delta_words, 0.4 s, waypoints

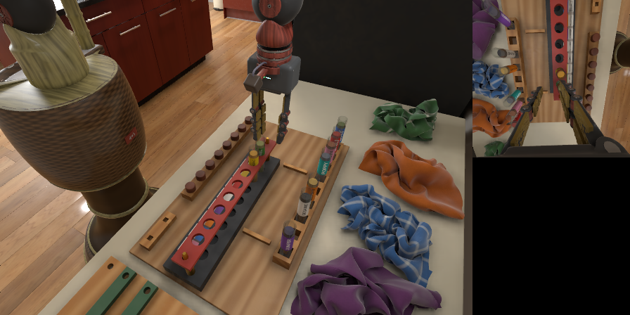R 60 411 497, 0 100 0, -87 0 49, 39. Camera 595, -3 70 71, 100 4 0

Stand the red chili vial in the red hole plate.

R right 162 down 9 away 53 cw 1
